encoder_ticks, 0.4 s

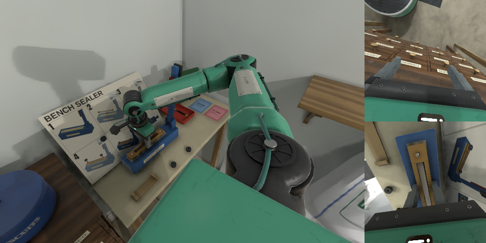R joints 81 69 -96 117 -100 81 -36, 492 -364 79, -1 -4 -100, 100 -9 -1, 31. L joints 7 85 -10 130 84 -90 41, 396 421 148, 0 0 -100, 0 100 0, 110. Torso joints 631. Base. Head -56 43. Camera 110 -69 628, 40 -61 -68, -83 -56 1
2973,2832,957,3374,905,2967,1641,31,2127,3021,1932,3532,3007,1023,2514,110,631,0,0,2048,1410,2533

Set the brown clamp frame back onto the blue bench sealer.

2973,2833,958,3376,905,2968,1642,44,2126,3021,1932,3532,3007,1023,2515,110,631,0,0,2048,1411,2533
